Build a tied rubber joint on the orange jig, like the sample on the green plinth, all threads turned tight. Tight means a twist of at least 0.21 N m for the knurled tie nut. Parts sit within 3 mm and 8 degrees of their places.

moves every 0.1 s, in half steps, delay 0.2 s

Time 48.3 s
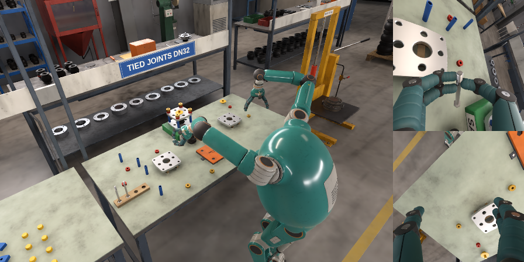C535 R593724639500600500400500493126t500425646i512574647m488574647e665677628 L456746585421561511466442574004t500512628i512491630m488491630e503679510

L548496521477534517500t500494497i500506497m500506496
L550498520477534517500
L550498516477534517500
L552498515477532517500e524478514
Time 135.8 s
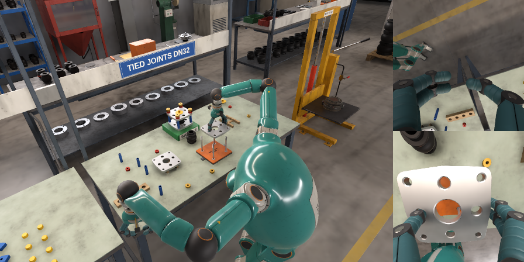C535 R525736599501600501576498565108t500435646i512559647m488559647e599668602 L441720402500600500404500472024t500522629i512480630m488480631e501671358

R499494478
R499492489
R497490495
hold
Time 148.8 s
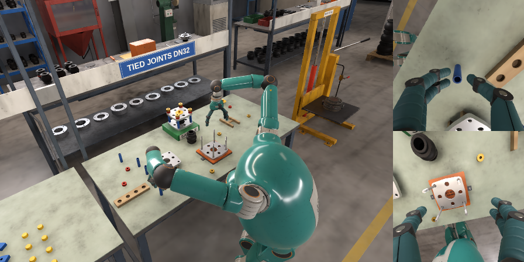C535 R524721599500600499587500550121t500430645i512568646m488568647e599662598 L442761500500600500403501524030t500524646i512478646m488477646e467678435

hold
Lt500495500i500504501m500504501
hold
Lt500495500i500504500
Lt500495500i500506500m500506500
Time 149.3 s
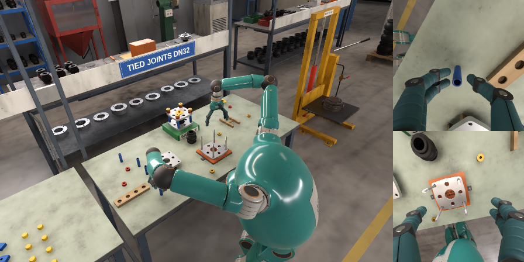C535 R524721599500600499587500550121t500430645i512568646m488568647e599662598 L442762500500600500403500524029t500524646i512478646m488477646e466679435

Lt500495500i500506500m500506500
Lt500495500m500506500
Lt500495500i500506500m500506500
Lt500496499i500504499m500504499
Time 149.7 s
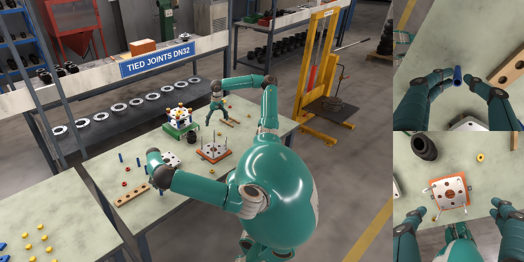C535 R524721599500600499587500550121t500430645i512568646m488568647e599662598 L442762500500600500403500524016t500517646i512484647m488483647e466679435

Lt500484493i500513495m500513495
Lt500474485i500520490m500520490
hold
Lt500479489i500518492m500518492
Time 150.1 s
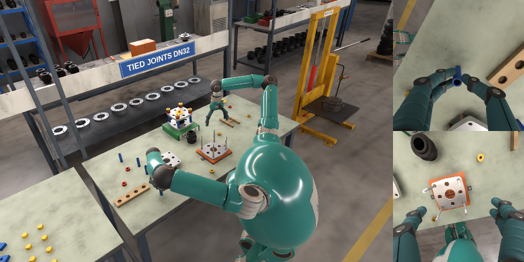C535 R524721599500600499587500550121t500430645i512568646m488568647e599662598 L442762500500600500403500524008t500513645i512488647m488488647e466679435

Lt500481490
hold
hold
L502476503i500517492m500517492
L508450510
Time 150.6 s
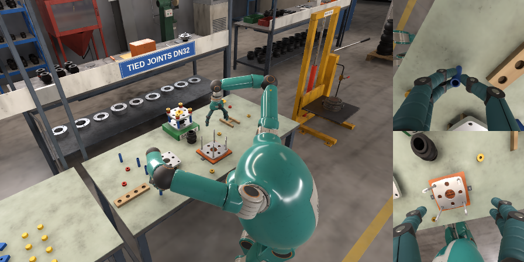C535 R524721599500600499587500550121t500430645i512568646m488568647e599662598 L442762500500600500403500524004t500510644i512489646m488489646e466679435

L526434531500504500500
L544434551500506500500
L557436566500508500500
L560438572500508500500
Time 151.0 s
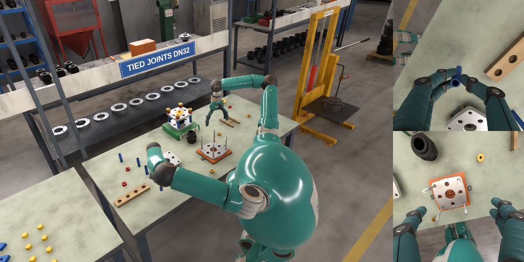C535 R524721598500600499587500550121t500430645i512568646m488568647e599662598 L445754503500600500403500525004t500510644i512489646m488489646e468674436

L561440573500508500500
L561440573500510500500e537470559
L563442573500510500500
L562442571500508500500t500482491
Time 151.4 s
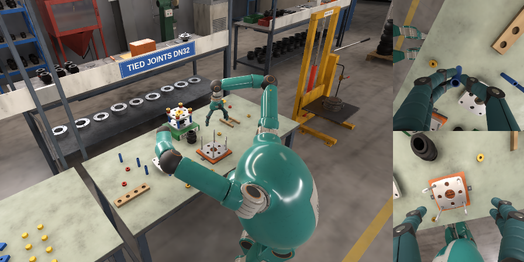C535 R524721599500600499587500550121t500430645i512568646m488568647e599662598 L457740518500600500405500531004t500510644i512489646m488489646e473668447

L556448565502508499500
L548454558502506499500
L535466542500504500500
L524478528500504500500
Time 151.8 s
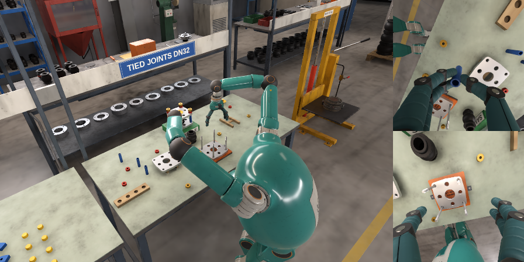C535 R524721599500600500587500550121t500430645i512568646m488568647e599662598 L470728533500600500407500537004t500511644i512489646m488489646e482664460

L512488514
hold
hold
hold
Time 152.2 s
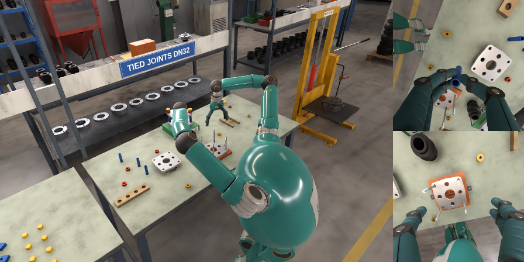C535 R524721599500600499587500550121t500430645i512568646m488568647e599662598 L476722540500600500408500540004t500511644i512489646m488489646e487663466

hold
B502501494
B505501484
B509502472
B513502461
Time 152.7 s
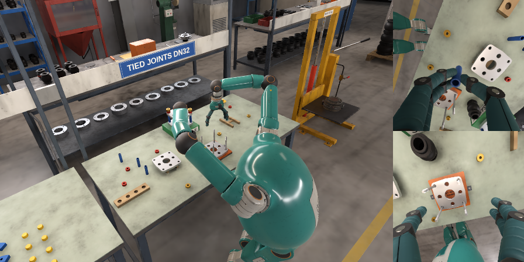C535 R525721599500600499587500549121t500430645i512568646m488568647e599662598 L476722540500600500408500540004t500511644i512489646m488489646e487663466

B516503451
Lt500483492i500516493 B519503442
B522504434
B524504428
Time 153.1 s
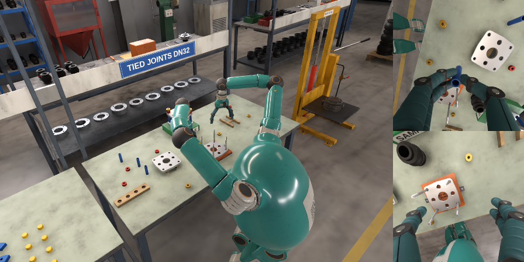C535 R534721605500600499592500539121t500430645i512568646m488568647e608662596 L479722552500600500413500550004t500511644i512489646m488489646e482663477

Lm500516493 B525504424
Li500515493 B525504422
L501500502t500483492m500515493 B526504421
R502500499502500499500 B525503423
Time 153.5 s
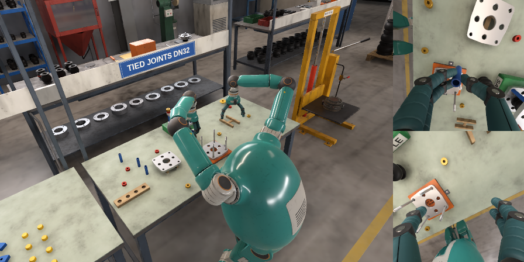C535 R553721613500600499598500519121t500430645i512568646m488568647e624662589 L488722573500600500426500567005t500511644i512490646m488489646e475663499

B524503426
B523503430
B521504436
R500500500 B518503444
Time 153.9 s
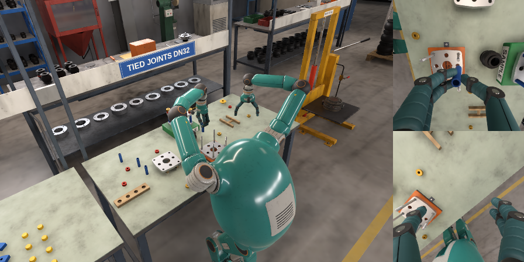C535 R576721617500600500600500496121t500430645i512568646m488568647e639662577 L504722593500600500444500583005t500511645i512490646m488489646e474663525

B515503453
B512502463
B509502474
B505501485
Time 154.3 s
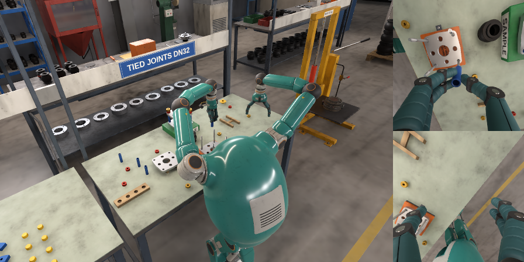C535 R593721617500600500598500478121t500430645i512568646m488568647e648662566 L518722606500600500459500591005t500511645i512490646m488489646e477663544

hold
hold
hold
hold
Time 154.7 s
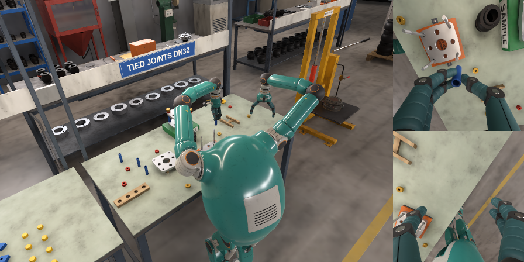C535 R598721616500600500596500473121t500430645i512568646m488568647e651662563 L523722609500600500464500593005t500511645i512490646m488489646e478663549

hold
L503514501500502500500
L505524502
L504520500500502500500
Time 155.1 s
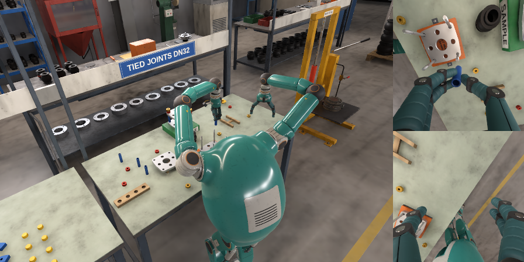C535 R598721616500600500596500473121t500430645i512568646m488568647e651662563 L523722609500600500463500593005t500511645i512490646m488489646e478663549

hold
L500500500
hold
hold
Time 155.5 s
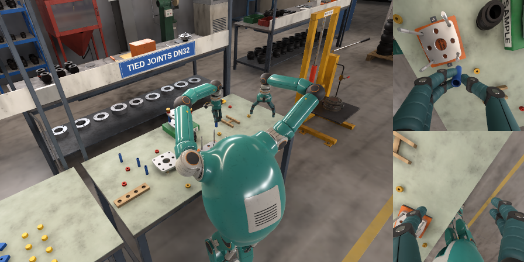C535 R598721616500600500596500473121t500430645i512568646m488568647e651662563 L523726609500600500465500594005t500511645i512490646m488489646e478665550

Lt500484493i500514494
hold
hold
L485506494495500498500m500514494
L472514490491500496500i500513494
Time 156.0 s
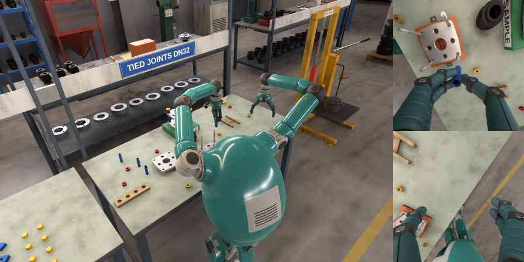C535 R598721616500600500596500473121t500430645i512568646m488568647e651662563 L523726609500600500465500594005t500511645i512490646m488489646e478665550

L473520492493500495500t500485493m500513494
L484520495494500497500
L495518498
L500516500
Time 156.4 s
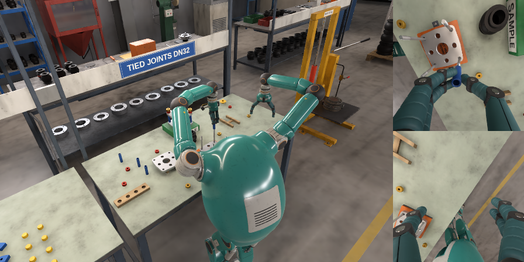C535 R598721616500600500596500473121t500430645i512568646m488568647e651662563 L519729608503600495465506593005t500511645i512490646m488489646e474666550

L500510500
hold
hold
hold
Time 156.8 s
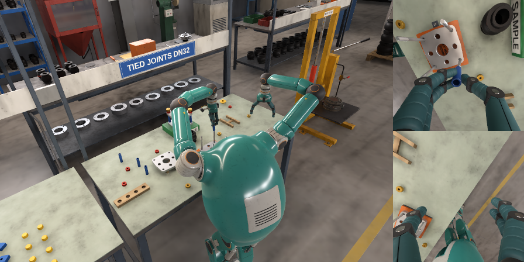C535 R598721616500600500596500473121t500430645i512568646m488568647e651662563 L519732607503600494465507593005t500511645i512490646m488489646e473668551

L500524500
L500550500
L499568498
L499572498
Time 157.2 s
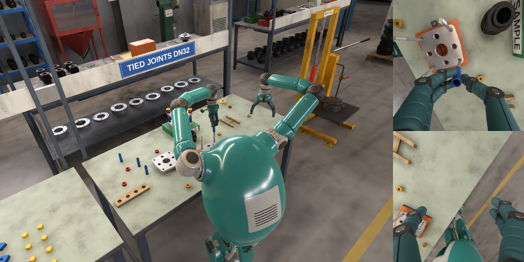C535 R598721616500600500596500473121t500430645i512568646m488568647e651662563 L519735607503600494465507593005t500511645i512490646m488489646e473669551

L499572498
L500562500
L500546500
L499530498
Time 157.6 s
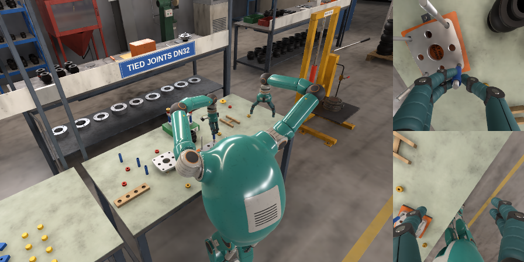C535 R598721616500600500596500473121t500430645i512568646m488568647e651662563 L519750607503600494465507593005t500511645i512490646m488489646e472676553

L499514498
hold
L497502499
hold
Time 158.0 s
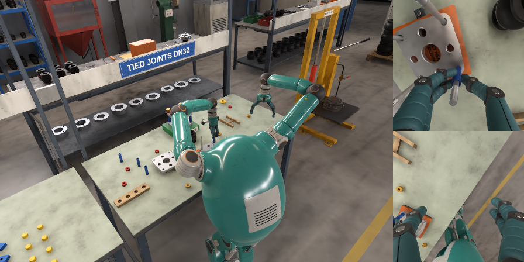C535 R598721616500600500596500473121t500430645i512568646m488568647e651662563 L519755607503600494465507593005t500511645i512490646m488489646e472679554

Lt500488495i500510496m500510496
Lt500496499i500503499m500503499
Lt500501500i500499500m500499500
Lt500502500i500498500m500498500
Lt500503500i500497500m500497500
Lt500504500i500496500m500496500
Lt500508500i500492500m500492500
Lm500492500
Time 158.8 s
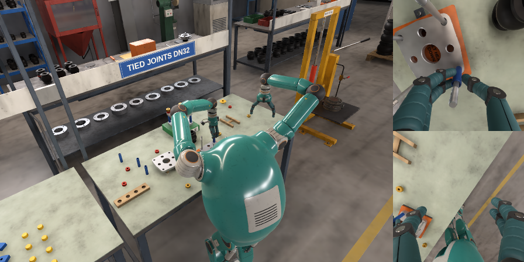C535 R598721616500600500596500473121t500430645i512568646m488568647e651662563 L519756607503600494465507593010t500514645i512488646m488486646e471679554

Lm500494500
Li500497500m500498500
hold
Lm500501500
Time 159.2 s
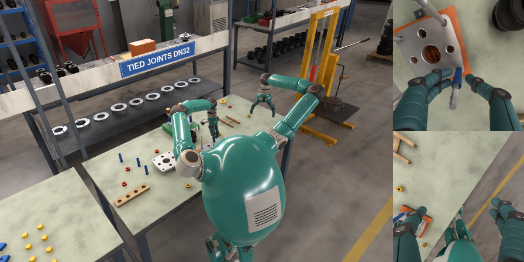C535 R598721616500600500596500473121t500430645i512568646m488568647e651662563 L518756607503600494465507593025t500522645i512481646m488479646e471679554

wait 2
L500470500
L498440501t500505500i500495500m500495500
L493424504502504499500t500513500i500487500m500487500
L485430506500508500500t500521500i500479500m500479500
